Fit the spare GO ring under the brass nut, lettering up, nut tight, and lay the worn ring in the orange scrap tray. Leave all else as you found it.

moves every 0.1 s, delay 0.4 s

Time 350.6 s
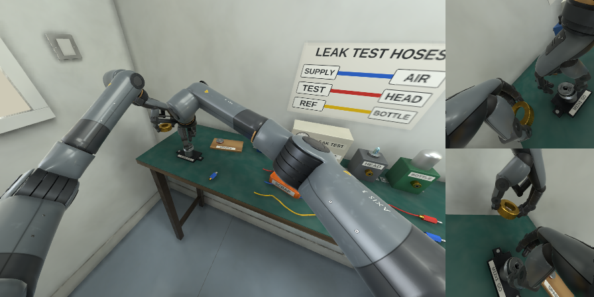C536 R462590378500600500486500599045t517516624i526577625m506577624r487540566e539552304 L436578392500600500436500423046t517486624i526424625m506424625r486457557e405567296 E502536

R502475492
hold
hold
hold
hold
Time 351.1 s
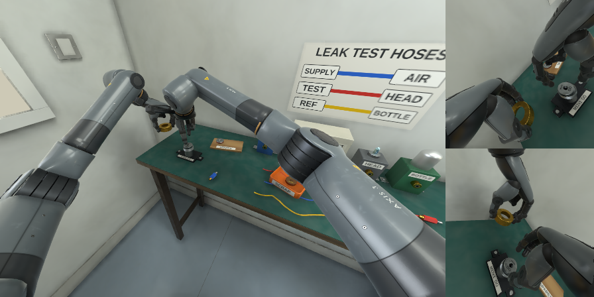C536 R463579375500600500486500599044t517517624i526577625m506577624r487540567e541547304 L436578392500600500436500423046t517486624i526424625m506424625r486457557e405567296 E502536

R517492497t500497500i500502500m500503501
R534485494t500492500i501508500m500508501e534502504
R546487493t500490500i501509500m500510500e544506503
R549494492e548508499 L503499499500499500500
R551497492e547508497 L509500494500493500500
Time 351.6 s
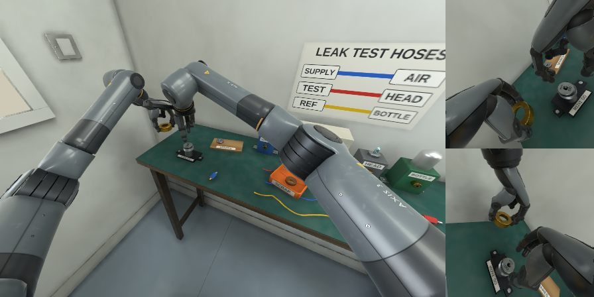C536 R463577374500600500486500599044t517517624i526577625m506577624r487540567e541546304 L436578392500600500436500423046t517486624i526424625m506424625r486457557e405567296 E502536

R550497492m500501500 L516499489500486500500
R551496491 L520499487500482500500
R552497491 L522499486500481500500e494507494
R551497492 L522500487499481500500e496503496
R548498492 L521500487499481500500e500504499
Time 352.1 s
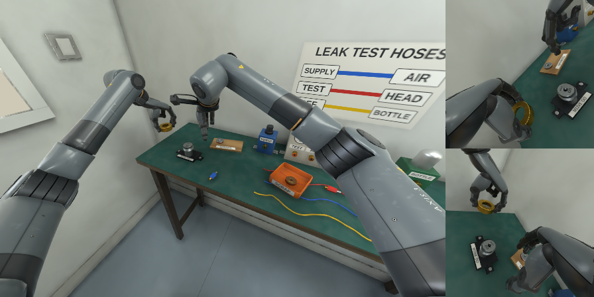C536 R485572370499600500486500599063t517507624i527586625m506587625r487540567e564549305 L438578391500600500439500420046t517486624i526424625m506424625r486457557e404568295 E502536

R530498495 L521500487500481500500e503505501
R510499498 L521500486500481500500
L520500487499481500500
L520503488499482500500
L519507489500482500500
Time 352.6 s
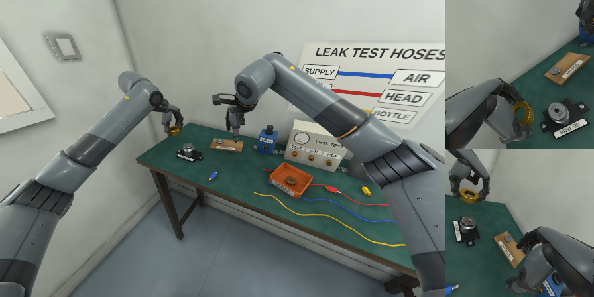C536 R509571366500600500486500599064t517506624i527586625m506587625r487540567e587552297 L447578385500600500467500406046t517486624i526424625m506424625r486457557e401572293 E502536

L516512491500482500500
L508516495500488500500
L502518498499495500500
L499516499
L500512500
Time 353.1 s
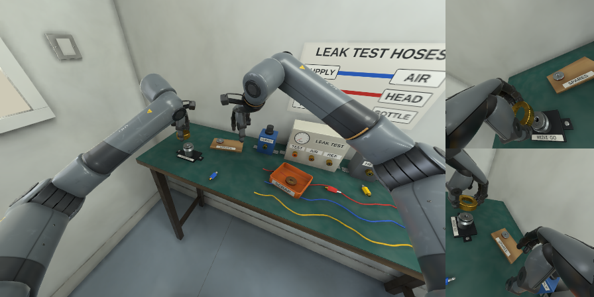C536 R514570365500600500486500599064t517506624i527586625m506587625r487540567e589552296 L458579379500600500501500400046t517486624i526424625m506424625r486457557e406574295 E502536

L501509500
L500508500
L500506500
L500505500501504500500
L500504499500523500500
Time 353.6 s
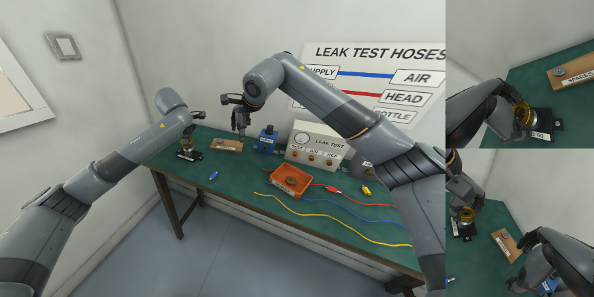C536 R514570365500600500486500599064t517506624i527586625m506587625r487540567e589552296 L461588377500600499516500401046t517486624i526424625m506424625r486457557e407578294 E502536

L500501499500543500500
L500501499500554500500
L500500499500552499500
L500500500500533499500t502476495i500512498m499513496
L500500500501512499500
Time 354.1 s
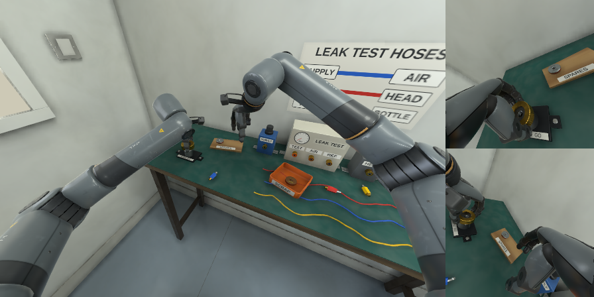C536 R514570365500600500486500599064t517506624i527586625m506587625r487540567e588552296 L461591377500600500503500400046t517486624i526424625m506424625r486457557e404580292 E502536

hold
Lt502474494i500513497m499513496
L500499500t502473494i500514497m499514496
L500496500i500513497m499514496
L500493500i500513498m499514496
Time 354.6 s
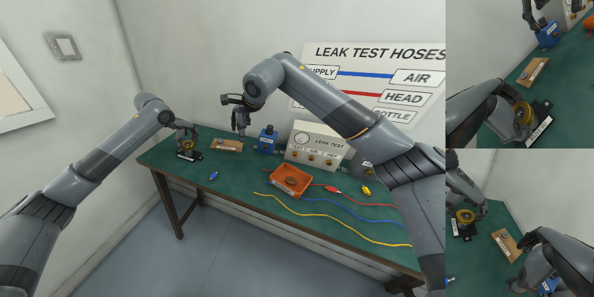C536 R514570365500600500486500599064t517506624i527586625m506587625r487540567e589552297 L462591377500600500439500421046t517486624i526424625m506424625r486457557e401578290 E502536

L500492500500500500500i500513498m499514496
hold
Lt501474495i500513498m499513497
L500493499t501475495i500512498m499512497
Lt501481497i500509498m499509497
Lt500494500i500503500m500503499
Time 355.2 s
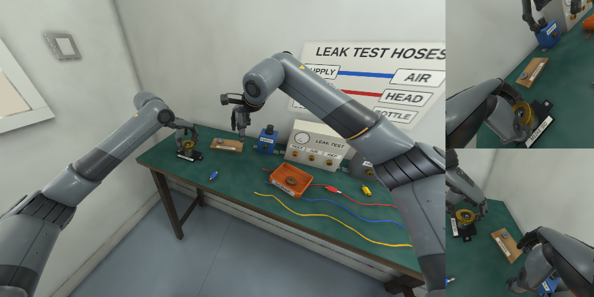C536 R514570365500600500486500599064t517506624i527586625m506587625r487540567e589552296 L462591376500600500439500421046t517486624i526424625m506424625r486457557e401578290 E502536

L500494500t500501500i500499500m500499500
Lt500501500i500499500
Lt500501500i500498500m500498500
Lt500501500i500498500m500497500
Lt500504500i501494500m500494500r500501502
Lt500507499i501492499m500492499r500501505
Lt500504499r500502506
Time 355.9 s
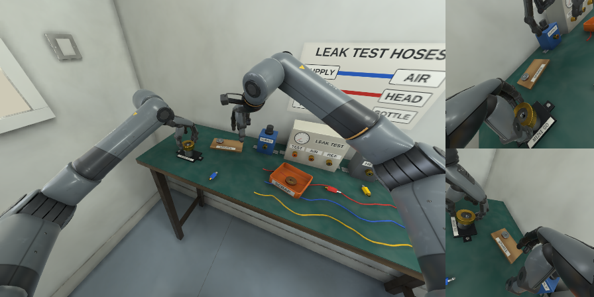C536 R514570365500600500486500599064t517506624i527586625m506587625r487540567e589552297 L462589377500600501439501421050t517489624i526422625m506423625r486457557e401578290 E502536

Lt500501500i500497500r500502506
Lm500499500r500501505
hold
L501501500t500499500r500500502
hold
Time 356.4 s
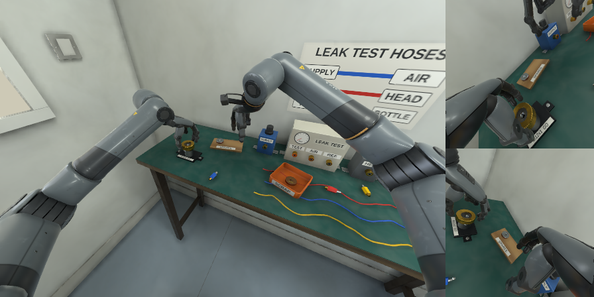C536 R514570365500600500486500599064t517506624i527586625m506587625r487540567e589552297 L462589377500600500439500421061t517493623i527416625m506416625r487458560e401578290 E502536

L499501503r500500501
L491501513
L486501524
L495501530
L510501530
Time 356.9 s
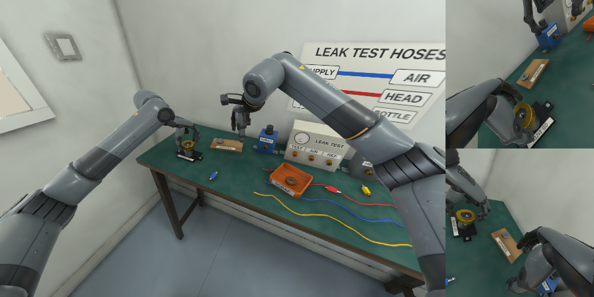C536 R514570365500600500486500599064t517506624i527586625m506587625r487540567e589552297 L462589377500600500439500421063t517493624i527414625m506414625r487460566e401578290 E502536

R501500500 L525499521501496500500
L532499508501493500500
L532499493500491500500
L527500480500490500500t508500501e498506497
L512501470500490500500t509508501
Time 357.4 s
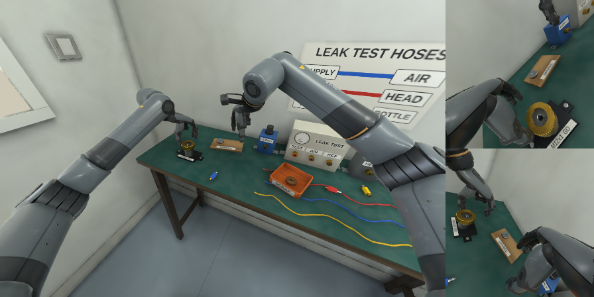C536 R514570365500600500486500599064t517506624i527586625m506587625r487540567e589552296 L460590389500600499439500421063t517493623i527414625m506414625r487460567e408575296 E502536

L492502468500489500500t507513501
L475502477500489500500t502514500
R497500500 L464502491500490500500t498513500
R498501501500499500500 L465502508500491500500t496508499
L473501521499491500500
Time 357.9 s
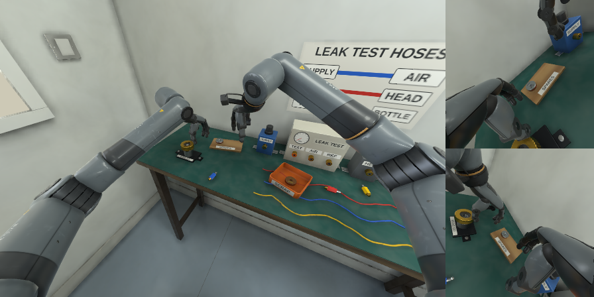C536 R514570365500600500486500599064t517506624i527586625m506587625r487540567e588552296 L472590385500600500451500413052t519483623i527414625m506414625r487460567e410576297 E502536

R501500501500500500500 L490500529499491500500t494496500
L506500530500490500500t495493500
R503500500 L522499521501490500500t498491501
R504501500 L532500508501491500500t504491501
L532500491501491500500t509494501
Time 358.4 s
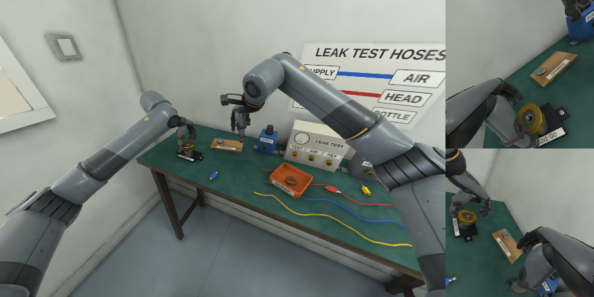C536 R514570366500600500485500599064t517506624i527586625m506587625r487540567e589552297 L460591382500600500466500406072t522502623i527414625m506414625r487460567e403577293 E502536

L525501476500490500500t514502501
L506502467500489500500t509511501
R498498499 L485502469500489500500t504513500
R495499500 L469502481500489500500t501511500e476504484
R496500500 L462501494500489500500t497509500
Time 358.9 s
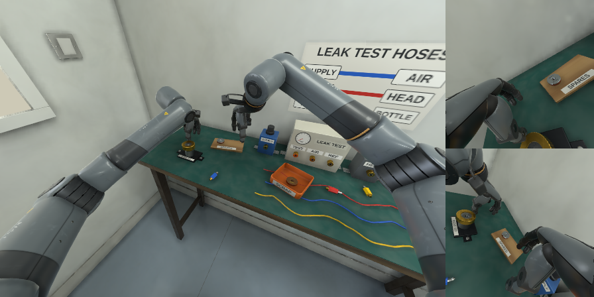C536 R515571365500600500486500599064t517506624i527586625m506587625r487540567e590552296 L465590392500600500481500402054t507484623i527414625m506414625r487460567e414575299 E502536

L465501510500490500500t496503500
R499501501 L476501524500491500500t495496500
L494501530500491500500t495492500
R502501502 L512501529500491500500t498490500
R504500501 L527500517500491500500t503491501
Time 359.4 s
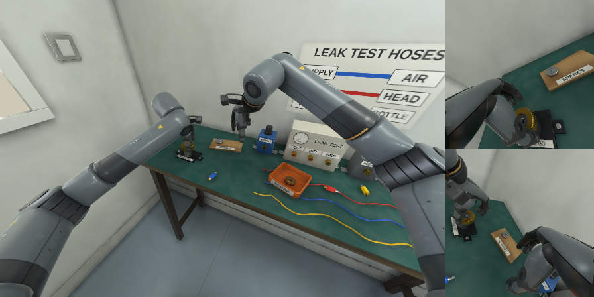C536 R514570366500600500486500599064t517506624i527586625m506587625r487540567e588552297 L462591381500600500501500400068t525498623i527414625m506414625r487460567e405579293 E502536

R505499499 L534500502501490500500t507494501
L531501485501490500500t509501501
L518503471500490501500t508511501
R499499499 L497503467500490500500t503515501
R496499500 L481502470500490500500t499515500
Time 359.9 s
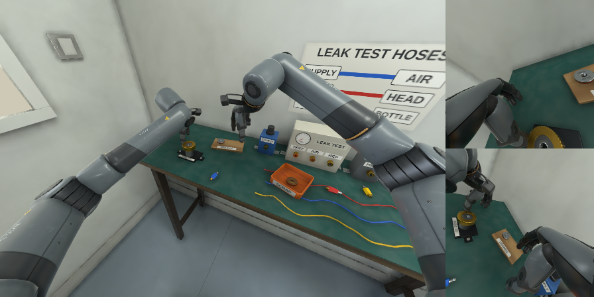C536 R514571365500600500486500599064t517506624i527586625m506587625r487540567e589552296 L457591392500600499519499402058t508488622i527414625m506414625r487460567e413576298 E502536

R495500500 L483500476500493500500t496510500
R497500500 L493500483e489502494
R499500500 L501500491t496500500
R501500500 L503500497t497496500
R502500500 L503500500
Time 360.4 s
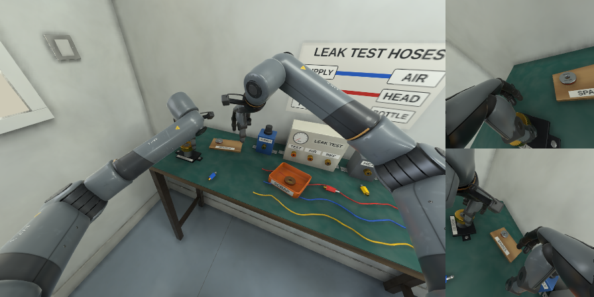C536 R514570366500600500486500599064t517506624i527586625m506587625r487540567e589552296 L462591381500600500536500407063t524494624i527414625m506414625r487460567e413580297 E502536

Lt499496500
Li500502500m500503500
L500502500t500493500i499507500m500508500
L500504500t500488500i499511500m500512500
Lt500489500i499511500m500512500
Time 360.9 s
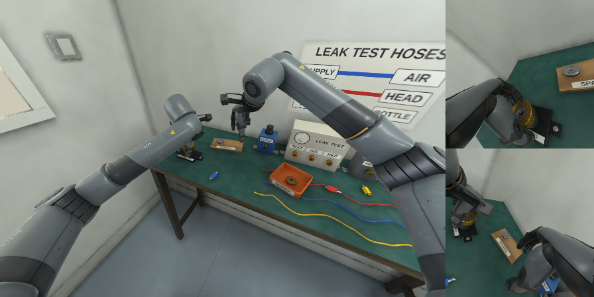C536 R514570365500600500486500599064t517506624i527586625m506587625r487540567e589552297 L461591376500600500538500408065t517495624i527414625m506414625r487460567e410580296 E502536

Lt500490500i499508500m500507500
Lt501487498i500507499m500506498r500500499
Lt503471493i499514497m500513495r500500497
Lt504458486i498521494m500520492
Lt504459487i498521495m500520493r500500497
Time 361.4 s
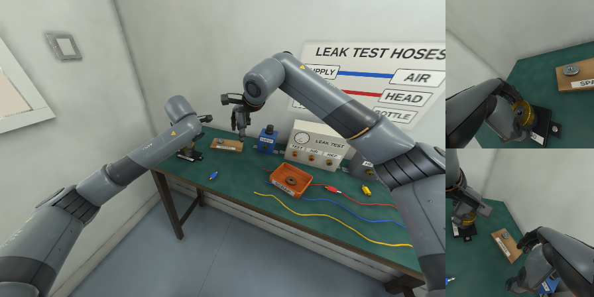C536 R514570366500600500486500599064t517506624i527586625m506587625r487540567e589552296 L461592377500600500538500408048t516486624i526421625m506423625r487460567e410581295 E502536

Lt505458486i498524495m500523493r500500497
Lr500500497
Li498524494r500500497
hold
L500500500500504500500m500523492r500499497
L500500499500523500500
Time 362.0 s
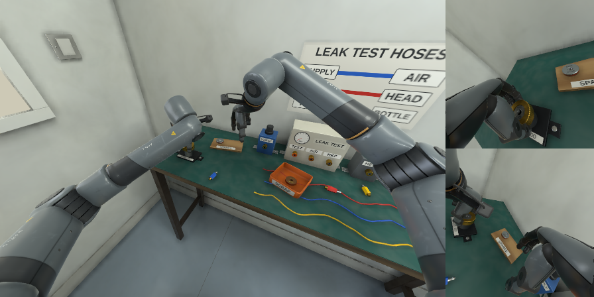C536 R514570366500600500486500599064t517506624i527586625m506587625r487540567e589552296 L461592377500600500538500407045t516484624i526422625m506423625r487460562e410581295 E502536

L500500499500544500500
L501500499500555500500m500522492r500499498
L502500499501553500500
L503499499501535499500t495458486i498525494r500499499
R502500499 L505499498t491459486m500520493
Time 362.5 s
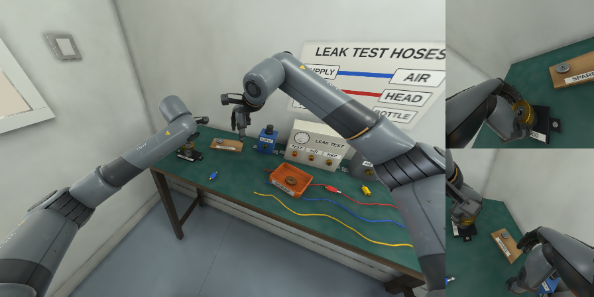C536 R514570366500600500486500599064t517506624i527586625m506587625r487540567e589552296 L461592377500600500517500401044t519484624i526422625m506424625r487459558e408581294 E502536

R502499499
hold
L502499499500505500500
L502499499500517500500
R500500499 L501499499500527500500
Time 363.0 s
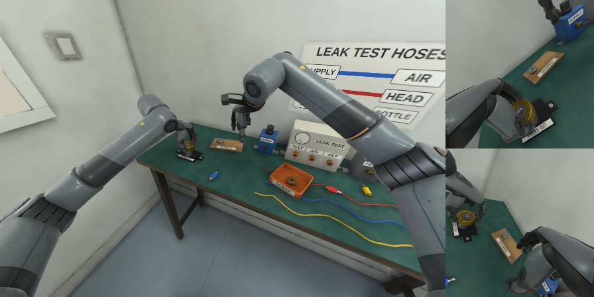C536 R514570365500600500486500599064t517506624i527586625m506587625r487540567e589552296 L461592377500600500459500409044t522484624i526422625m506425625r486458557e401580289 E502536

L501499499501521499500
hold
Lt496458485m500522492
hold
Lt498468491i499518496m500517494
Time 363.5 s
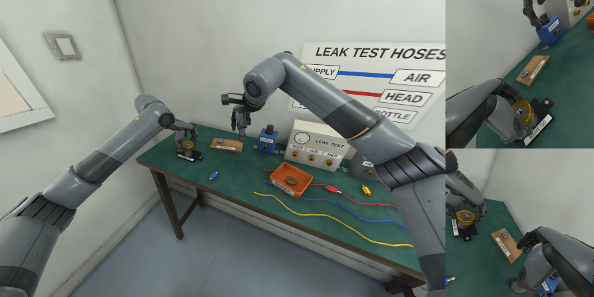C536 R514570365500600500486500599064t517506624i527586625m506587625r487540567e589552296 L461592377500600500439500421044t520484624i526422625m506424625r486458557e401579289 E502536

L502498498500503500500t498489498i500506499m500506498
Lt500501500i500499500m500499500
L502497498i500499500m500499500
R500499499 Lt499502500i500499500m500499500
L501497499t500501500i500498500m500499500
L500497500t499506500i500495500m500496500r500501502
L500492500t498511499i501490500m500490499r500501505
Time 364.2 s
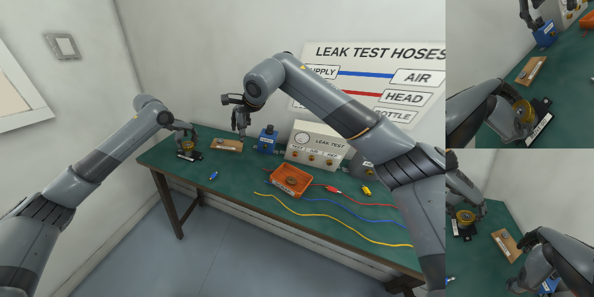C536 R514570365500600500486500599064t517506624i527586625m506587625r487540567e589552296 L461592377500600500436500423047t521485624i526421625m506423625r486458557e401579289 E502536

L500486500t497511500i501489500m500488499r500502506
L500479500t498506500i501494500m500493500r500501506
L497474499t498501500i500499500m500498500r500501505
L489467499
L480464498r500500502
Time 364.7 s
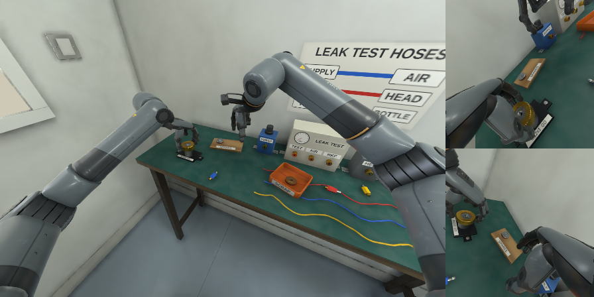C536 R514570365500600500486500599064t517506624i527586625m506587625r487540567e589552296 L462590377500600500435500424059t520492624i527415625m506417625r487458559e401578290 E502536

L470466497
L463471497r500500501e487483493
L463476497
L468481497
L482489498
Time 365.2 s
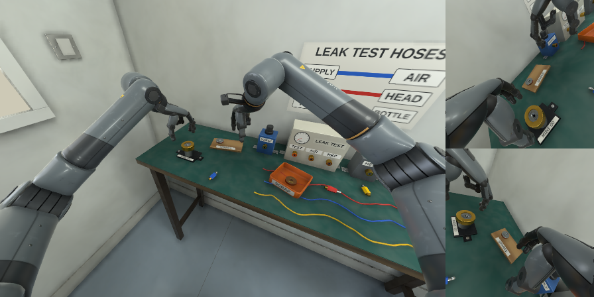C536 R514570365500600500486500599064t517506624i527586625m506587625r487540567e589552296 L457575376500600500435500424071t517497623i528410625m506410625r487460566e400571292 E502536

L494496500
hold
hold
hold
L500500499
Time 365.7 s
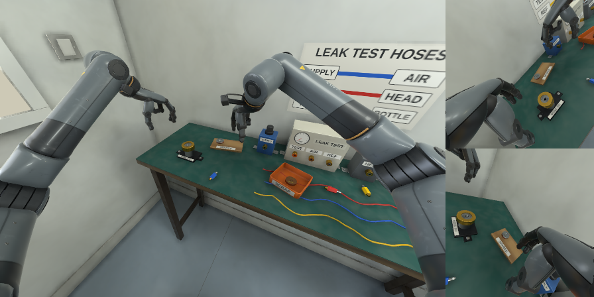C536 R514570365500600500486500599064t517506624i527586625m506587625r487540567e589552297 L441564375501600500435501424071t517497623i528410625m506410625r487460567e395565289 E502536

hold
hold
hold
hold
hold
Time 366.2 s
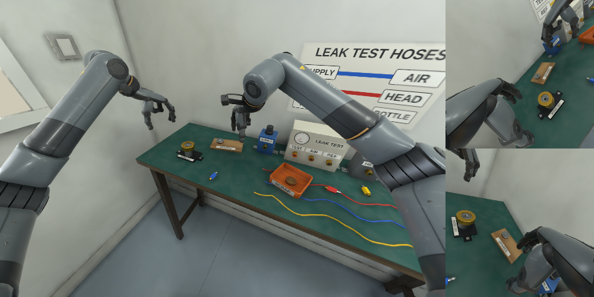C536 R514570365500600500486500599064t517506624i527586625m506587625r487540567e589552296 L441564375500600500435500424071t517497623i528410625m506410625r487460567e395565289 E502536

hold
hold
hold
hold
hold
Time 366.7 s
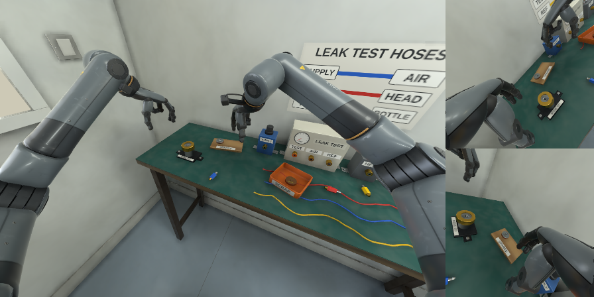C536 R514570365500600500486500599064t517506624i527586625m506587625r487540567e589552296 L441564375500600500435500424071t517497623i528410625m506410625r487460567e395565289 E502536

done
